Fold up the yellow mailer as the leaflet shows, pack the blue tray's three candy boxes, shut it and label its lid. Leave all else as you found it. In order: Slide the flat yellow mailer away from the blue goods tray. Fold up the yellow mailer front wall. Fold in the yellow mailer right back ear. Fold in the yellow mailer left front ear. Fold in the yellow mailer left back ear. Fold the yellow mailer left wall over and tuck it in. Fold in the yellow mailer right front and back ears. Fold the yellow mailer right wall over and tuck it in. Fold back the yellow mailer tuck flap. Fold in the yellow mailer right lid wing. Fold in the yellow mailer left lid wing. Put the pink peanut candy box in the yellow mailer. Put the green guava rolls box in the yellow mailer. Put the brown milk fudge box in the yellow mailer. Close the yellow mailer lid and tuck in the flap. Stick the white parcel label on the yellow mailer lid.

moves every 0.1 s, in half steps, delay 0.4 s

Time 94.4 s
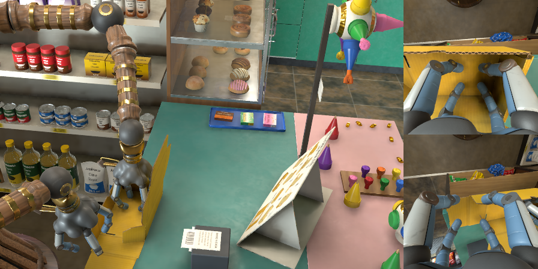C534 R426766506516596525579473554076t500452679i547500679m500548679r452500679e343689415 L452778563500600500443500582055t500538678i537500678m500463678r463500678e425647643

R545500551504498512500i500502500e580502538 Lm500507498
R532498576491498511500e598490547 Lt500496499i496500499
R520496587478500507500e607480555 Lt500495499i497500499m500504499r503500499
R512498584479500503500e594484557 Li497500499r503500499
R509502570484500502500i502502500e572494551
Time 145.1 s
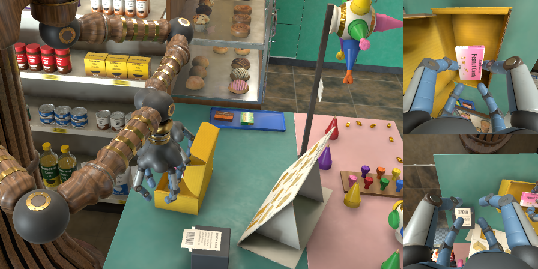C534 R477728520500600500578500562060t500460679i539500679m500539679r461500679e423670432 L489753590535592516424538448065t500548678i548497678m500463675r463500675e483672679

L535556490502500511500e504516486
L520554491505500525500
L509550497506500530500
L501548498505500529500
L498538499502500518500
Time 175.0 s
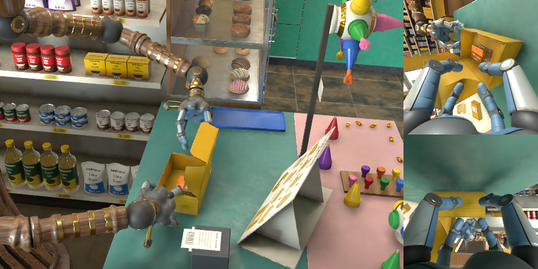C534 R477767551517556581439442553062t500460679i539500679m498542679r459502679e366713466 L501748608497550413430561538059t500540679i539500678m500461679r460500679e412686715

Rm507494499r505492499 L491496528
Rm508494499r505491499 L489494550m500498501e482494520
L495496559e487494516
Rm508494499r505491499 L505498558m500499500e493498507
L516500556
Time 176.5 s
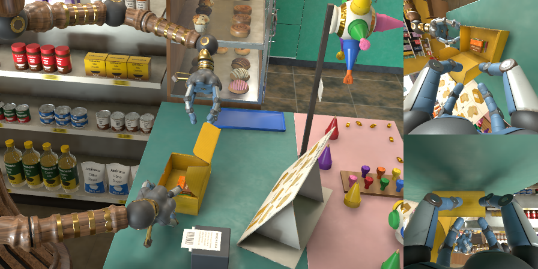C534 R477767551517556581439441553060t500460679i539500679m499540679r460500679e366713465 L508725618495569428433551554060t500540679i539500678m500460679r460500679e419667716

Re507498500 L505500401545508496500e567436353
Rr504491499 L505510405541508496500e553456353
L503522418534506496500
L500534438527504496500
L500522467516502498500
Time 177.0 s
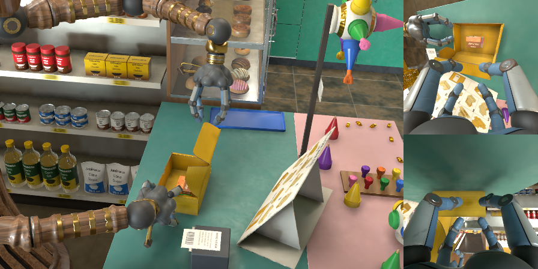C534 R477767551517556581439441553060t500460679i539500679m500540679r460500679e366714465 L513711592492596472441518579060t500540679i539500678m500460679r460500679e443644685

L497506491506502499500
L496498502
hold
L500502500
Rm508494498 L502514497501500503500
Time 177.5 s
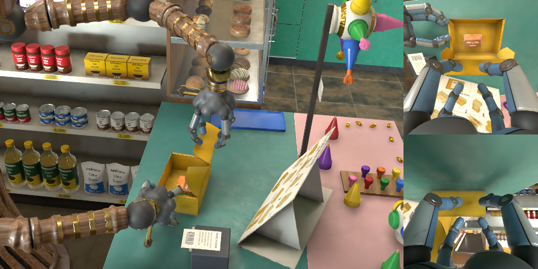C534 R477767551517556581439441553061t500460679i539500679m500540679r461500679e366713465 L514717574494600501445495583060t500540679i539500678m500460679r460500679e453639655

Rr503491499 L504526498501500506500
L504532498500500507500
L504532498501500506500
L498532499e503516481
L493532500
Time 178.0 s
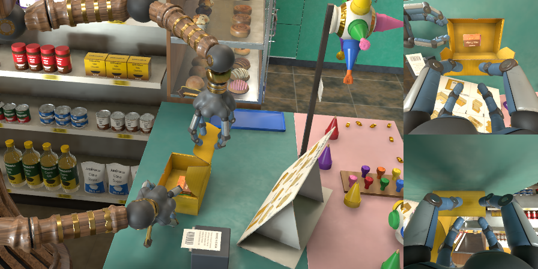C534 R477767551517556581439442553060t500460679i539500679m500540679r461500679e366713465 L514718574493600502446495584060t500540679i539500678m500460679r460500679e453639654

L491530503499500497500i501500501
L485532505499500494500
L467522507497500486500
L446510510496500481500i502499501
L436504513496500481500e484486568
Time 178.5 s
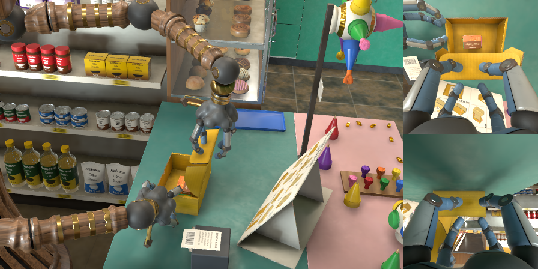C534 R477767551517556581439441553060t500460679i539500679m500540679r460500679e366714465 L515727574489599503446492584060t500540679i539500678m500460679r460500679e454644651

L436508513495500485500i501499501m500501500e485486557
Rm508493497 L440514511495500485500
L443518511496500483500
Rr503492499 L447520511497500479500r501501500
L453520510497500479500m501502500
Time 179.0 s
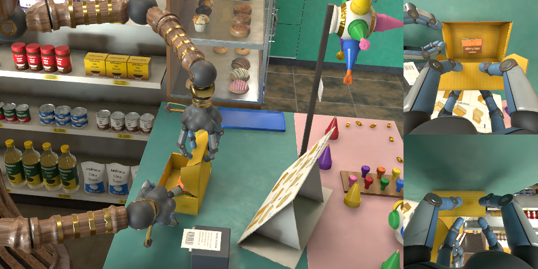C534 R477767551517556581439442553060t500460679i539500679m500540679r461500679e366713465 L504732576502600500446501584061t500540679i540500679m500459679r460499679e451644665

Rr502492500 L471512505496500488500i498498499m501503500e492500519
Rm508494498 L490504501r502502500
Li497498499m502504499
Li497498499
L496502499499500497500m503504498r503502499
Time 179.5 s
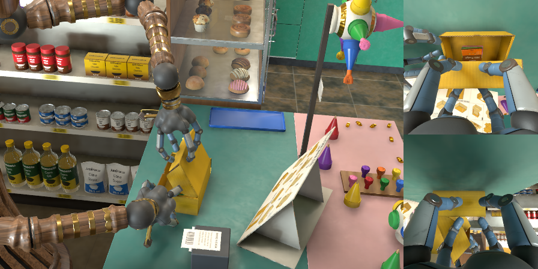C534 R477767551517556581438442553060t500460679i539500679m500540679r461500679e366713465 L490737579521598496447514584062t500540679i542501680m499458679r459499679e446642679

Rm508493498 L481516504498498482500i496498498
L466532509494498465500m503504498r503502499
L460538510491500458500r502502499
L461540508491500458500i497498499
L468542505491498458500m501504499
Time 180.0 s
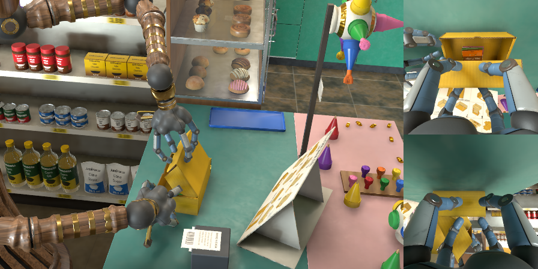C534 R477767551517556581439442553060t500460679i539500679m500540679r460500679e366713465 L489738579523597495448517584061t500540679i541501679m499459680r459500679e446642680

L473540504492500461500e494568506
L477536502494500472500m501504499
L480530501497498486500
L482526502502500508500
L484522502506500528500i498499500
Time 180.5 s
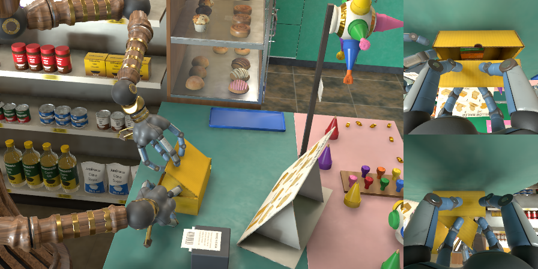C534 R477767551517556581439442553060t500460679i539500679m500540679r460500679e366713465 L481747581556582489458540581060t500540679i540500678m501460679r461500679e443653687

Rr502492499 L489514502510500540500r501501500e513456484
L492510502510500547500m501503499
L494508501509500549500i501501500
L496508499509500549500m501502499r499499500
L498508499510500547500i502501501m501501500
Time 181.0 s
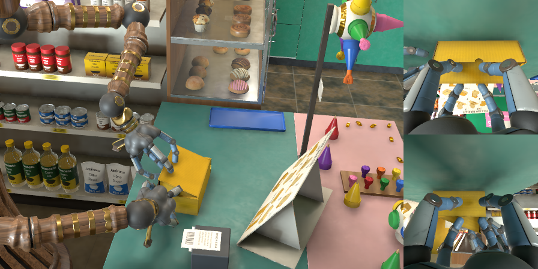C534 R477767551517556581439442553060t500460679i539500679m500540679r460500679e366713465 L477755582559580488459542581059t500540679i539499678m500461679r461501678e442660687

L499510497510500543500m501500500
L497512498507500533500m500499500
Rr502493500 L494512498504500524500m500498501e509516475
L492510502m499498501e505510484
L489506502501500503500r501500501
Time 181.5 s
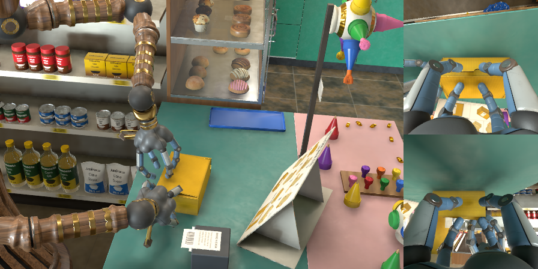C534 R477767551517556581439441553060t500460679i539500679m500540679r460500679e366713465 L474759583519598496446513583057t500540679i539500678m501463678r460500679e445651681

Lm499498501
hold
L494506501m501499500
hold
R496510499 L494502501r501502500
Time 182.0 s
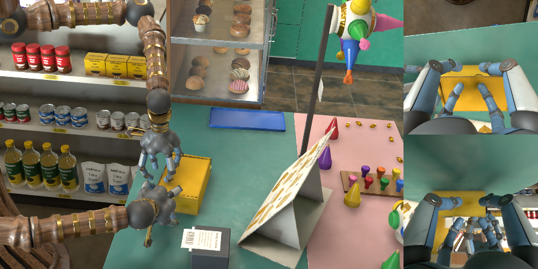C534 R477767551517556581439441553060t500460679i539500679m500540679r460500679e366713465 L473761583501600500445501584059t500540679i540500679m499461678r460499678e447653677

R494494494 L496482499r501503500
R494474484496500499500t500502500i498500500m504496499r501496500 L499458502500502500500t500497500i496500500m500502500r504502500
R489456466491504492500t500508500i492500500m497502501r500503500 L517450506498520499500t500492500i491500500m500508500r508500500
R483450449484508480500t500511500i488500500m494505501e459482442 L535458513495540497500t500488500i487500500m500512500r512499500e494476513
R480466435474514464500t500512500i488500500m496504501r499504500e433488430 L542470516493554496500t500488500i487500500m500512500r513500500e494486517
R480484432465518451500t500502499i496500498m498493499r508502498e415492428 L547478516492562495500t500489500i494500500m500512500r511500500e492500519
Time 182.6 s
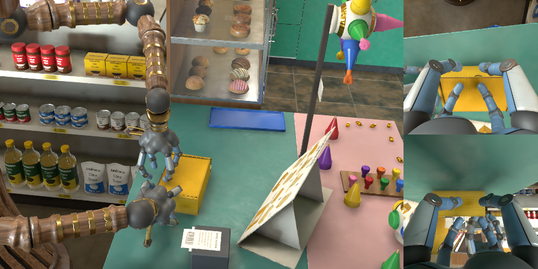C534 R477766550517556581439442553057t500460679i539500679m504537678r461496679e365713464 L472760583500600500445500584060t500540679i540500679m500460679r460500679e447652677

R482492443466518449500t500501500i499500500m499500500r502501500e421496442 L540486516493560496500t500495500i493500499m500506500r506500499e492506516
R486496455470514454500t500503500i497500500m499495500r506500500e433508464 L533490512493552496500t500496500m500506500r504500500e495506511
R488498459472514458500t500503501i497500501m500492501r509500501 L530490510493546496500t500497499i493500498m500504498r505500498
R492500461473514461500t500503500m500489500r511500500 L528488511494546494500t500499500i498500500m500502500r501500500
R495500461473514461500t500506497i491500496m500492496r508500496 L527488510494546494500m500501500
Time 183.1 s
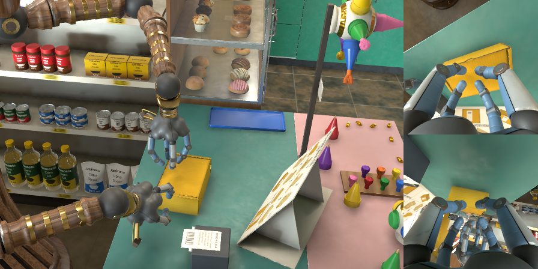C534 R474758536541564565434471569046t500473679i528500679m501538678r462500679e350709448 L482750586502600494482506598033t500525679i526500680m500473679r474500680e445646683

R497502460473516461500t500516492i478500488m500482489r519500489 L527490510495546497500e501508503
R502504461472516458500t500501500i499500500m500499500r501500500 L528490511495546497500
R508510458471516457500t500502499i495500498m500492498r508500498 L533488512494548494500
R515512455471518457500t500504497i493500496m500489496r511500495 L533488512493548496500
R525516459471518457500t500494503i508500504m500504504r495500504e467554562 L537488512493550496500e503514492
